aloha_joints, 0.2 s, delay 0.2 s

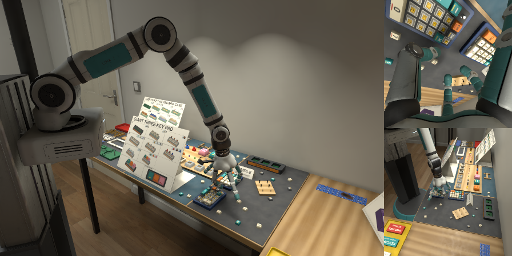R joints 1 58 97 12 15 -26, 641 3 78, 19 5 -98, 96 22 20, 52, tips 0 -35 147, 113 -36 129, 20 28 147, -20 28 147, -111 -36 131. Torso joints 872. Base. Camera 255 -787 644, 26 90 -34, 96 -29 -2
[0.020, 1.006, 1.685, 0.211, 0.263, -0.447, 0.33, 0.000, -0.035, 0.147, 0.113, -0.036, 0.129, 0.020, 0.028, 0.147, -0.020, 0.028, 0.147, -0.111, -0.036, 0.131, 0.872, 0.000, 0.000, 0.000]

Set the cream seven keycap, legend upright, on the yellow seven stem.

[0.037, 1.005, 1.689, 0.201, 0.280, -0.487, 0.33, 0.000, -0.035, 0.147, 0.113, -0.036, 0.129, 0.020, 0.028, 0.147, -0.020, 0.028, 0.146, -0.113, -0.037, 0.129, 0.872, 0.000, 0.000, 0.000]
